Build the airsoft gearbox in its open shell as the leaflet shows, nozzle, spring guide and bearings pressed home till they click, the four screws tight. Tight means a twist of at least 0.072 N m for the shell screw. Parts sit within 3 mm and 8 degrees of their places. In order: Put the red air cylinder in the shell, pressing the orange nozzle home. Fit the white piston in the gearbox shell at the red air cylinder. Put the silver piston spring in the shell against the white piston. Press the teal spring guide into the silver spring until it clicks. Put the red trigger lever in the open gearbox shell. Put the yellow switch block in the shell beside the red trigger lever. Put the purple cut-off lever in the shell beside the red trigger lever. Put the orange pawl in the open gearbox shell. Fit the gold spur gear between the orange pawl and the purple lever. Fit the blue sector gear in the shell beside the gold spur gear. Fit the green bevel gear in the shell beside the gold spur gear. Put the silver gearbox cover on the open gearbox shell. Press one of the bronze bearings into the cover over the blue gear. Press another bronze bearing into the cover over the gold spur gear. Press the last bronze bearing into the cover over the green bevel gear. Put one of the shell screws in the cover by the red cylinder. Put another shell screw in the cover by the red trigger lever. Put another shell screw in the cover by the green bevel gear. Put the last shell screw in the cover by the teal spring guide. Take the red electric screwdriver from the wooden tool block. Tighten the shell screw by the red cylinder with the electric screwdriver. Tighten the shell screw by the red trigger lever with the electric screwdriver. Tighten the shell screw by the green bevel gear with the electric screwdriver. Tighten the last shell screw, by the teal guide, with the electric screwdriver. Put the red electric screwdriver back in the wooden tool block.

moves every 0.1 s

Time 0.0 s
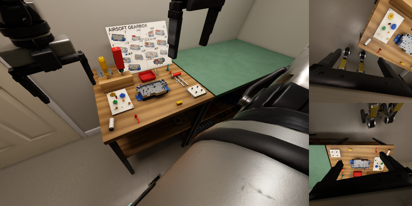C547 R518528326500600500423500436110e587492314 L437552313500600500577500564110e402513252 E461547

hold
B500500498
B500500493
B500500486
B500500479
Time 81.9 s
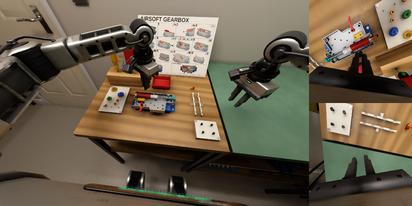C552 R576587323500600500467500595022e619527265 L487587345500600501436500577010e422538314 E506552

L501498475500539500500
L501499475499539501500
L501500475499539501500
L501502475500539500500
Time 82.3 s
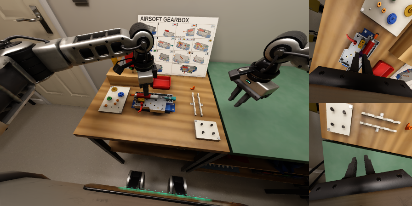C552 R576587323500600500468500595022e619527265 L487587334500600500489500599010e419537313 E506552

L501506477500537500500
L500512483499527500500
L500517490499516500500
L500512496500507500500
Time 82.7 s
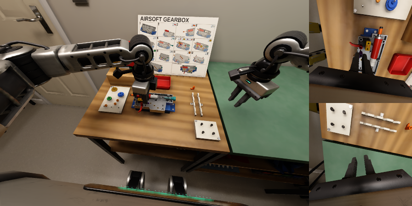C552 R576587323500600500467500595022e619527265 L487592328500600500524500597010e417539312 E506552

L500505499500502500500
hold
hold
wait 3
L501501500500501500500
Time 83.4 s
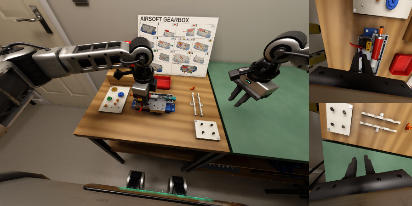C552 R576587323500600500467500595022e619527265 L487592328500600500524500597010e417540312 E506552

L501502500
L500503500500501500500
L500503500
L500503500
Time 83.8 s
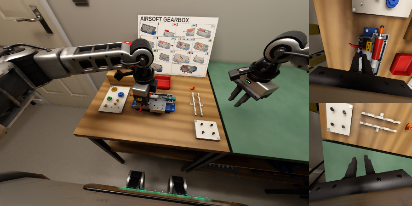C552 R576587323500600500467500595022e619527265 L487594328500600500525500597010e417540312 E506552

L500504500
L500505500
L500505500
L500505500
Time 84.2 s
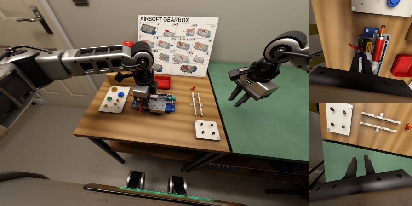C552 R576587323500600500467500595022e619527265 L487596328500600500525500597010e417541312 E506552

L500505500
hold
L500501500
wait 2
L500501500500500500507
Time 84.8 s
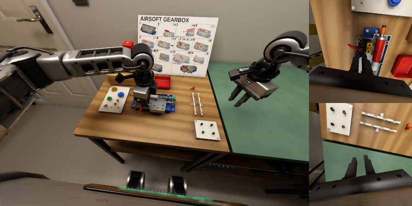C552 R576587323500600500467500595022e619527266 L487597328500600500525500597010e417542312 E506552

hold
hold
hold
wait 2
R495503508500500500503 L500490500
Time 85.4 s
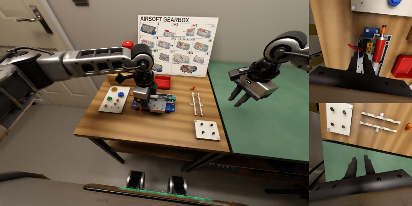C552 R576587323500600500467500595022e619527265 L487597328500600500525500597017e417542312 E506552

R488507519 L497481501500502500500
R479511535500501500500 L482477504500513500500
R472514547 L466479508500524500500
R467517554 L454487510500532500500
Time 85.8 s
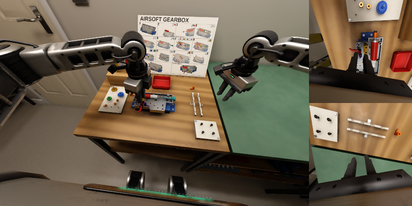C552 R568591336500600500468500595025e611529279 L480588329500600500542500591017e411537310 E506552

R466517556 L450495511499536500500
R467517555501501500500 L448499510499538500500
R469517552 L450499510500536500500
R477516538 L461500508500529501500
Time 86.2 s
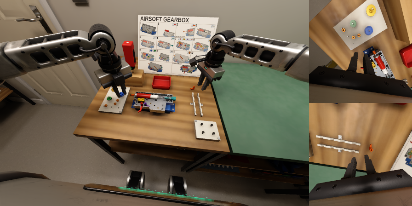C552 R554598359500600499469501595025e589534297 L459587334501600500582500557017e395535300 E506552

R486514522 L474500506500520501500
R495509510 L487500503500511500500
hold
L499500500
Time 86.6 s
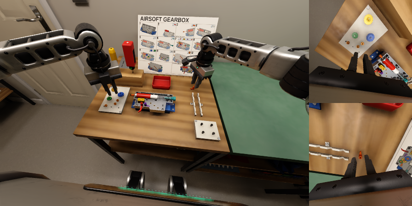C552 R550602365500600500469500595025e581536301 L452587335501600500592499540017e390534296 E506552

R501500500500501500500
hold
hold
R500503500
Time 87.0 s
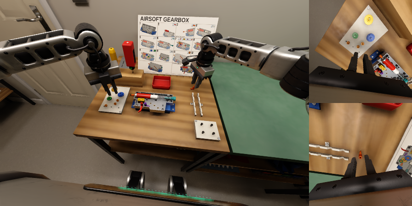C552 R550602365500600500470500595025e581536300 L451587335500600500591500540017e390534296 E506552

R500507500
R501509500500501500500
R501508500
R501505500
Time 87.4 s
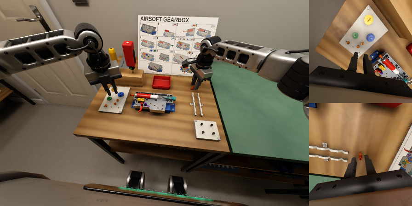C552 R551605365500600500471500596025e581538300 L451587335500600500591500541017e390534296 E506552

hold
hold
R500500500500500500482
hold
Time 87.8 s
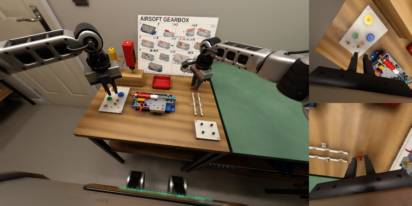C552 R551606365500600500471500596010e581538300 L451587335500600500591500541017e390534296 E506552

hold
hold
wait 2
R500491500
R498480499
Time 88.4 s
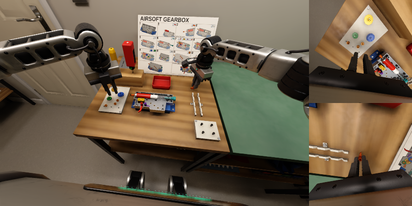C552 R551603365500600500471500596010e581537300 L451587335500600500591500541017e390534296 E506552

R492466493500501500500
R482459485500502500500
R469465476500503500500e507479498
R459479467500503500500
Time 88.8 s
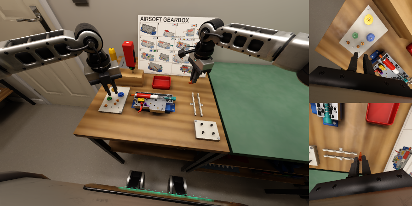C552 R541589357500600501474499597010e584530300 L451587335500600500591500541017e390535296 E506552

R453490462499504500500
R452495461499504500500
R451497461499504500500
R452499461500504500500
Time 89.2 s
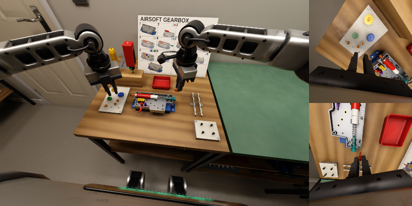C552 R521587340500600500480500598010e582527301 L451587335500600500591500541017e390535296 E506552

R453502462500504500500
R458507466499504500500
R472513478
R488516490
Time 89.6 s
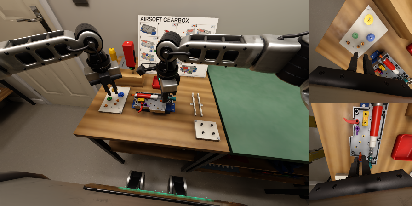C552 R506591329501600500484500599010e574529304 L452587335500600500591500541017e391535296 E506552

R497512497
R499505499500500501500
hold
hold
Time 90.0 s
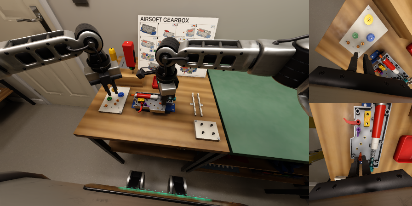C552 R506593328500600500484500599010e573531304 L451587335500600500591500541017e390535296 E506552

hold
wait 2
R501501501500498500500
R501502501500496500500
R501503501
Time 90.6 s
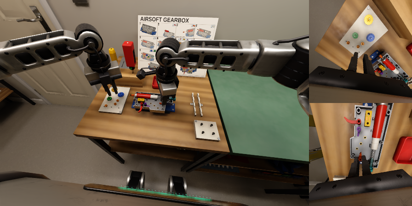C552 R506593328500600500481500598010e573531304 L451587335500600500591500541017e390535296 E506552

R501503500
R500503500
R500504500
R500505500
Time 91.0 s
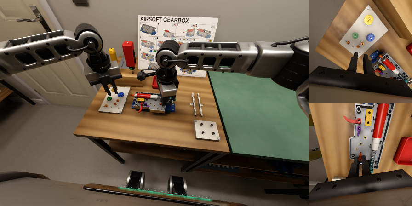C552 R506595328500600500480500598010e573532304 L451587335500600500591500541017e390535296 E506552

R500505500500499500500
R500505500
R500505500
hold
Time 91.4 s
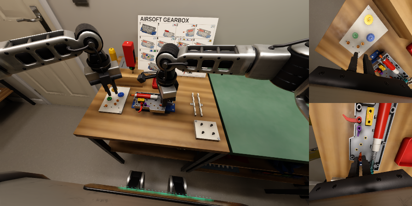C552 R506597328500600500480500598010e573533304 L451587335500600500591500541017e390535296 E506552

R500501500
hold
hold
R500501500500500500508
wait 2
